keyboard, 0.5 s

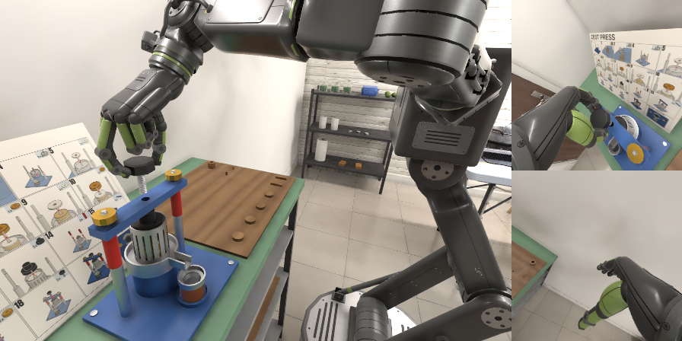R 50 1 1094, 0 100 0, -93 0 37, 96, tips 15 -12 123, 21 106 124, 4 106 125, -13 107 122, -28 104 102. L -172 164 381, 0 100 0, 66 0 75, 39, tips 17 -20 124, 24 -74 126, 6 -73 125, -10 -42 56, -22 -42 51. Base. Camera 416, 2 41 91, 100 -4 0

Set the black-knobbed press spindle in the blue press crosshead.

L> d2 f10 x15
